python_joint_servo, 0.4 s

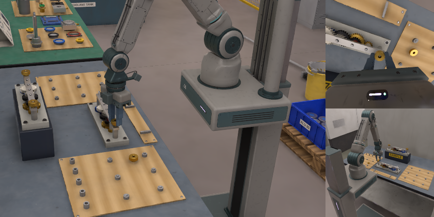R joints -11 35 1 121 -2 24 -13, 477 87 84, 0 0 -100, -44 90 0, 29. Torso joints 580. Base. Camera 769 1485 870, -28 -84 -46, -96 29 5
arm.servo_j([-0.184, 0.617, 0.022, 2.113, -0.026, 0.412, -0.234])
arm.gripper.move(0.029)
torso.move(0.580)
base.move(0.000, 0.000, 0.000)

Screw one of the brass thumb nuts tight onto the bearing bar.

arm.servo_j([-0.376, 0.628, -0.205, 2.113, 0.270, 0.424, 0.403])
arm.gripper.move(0.000)
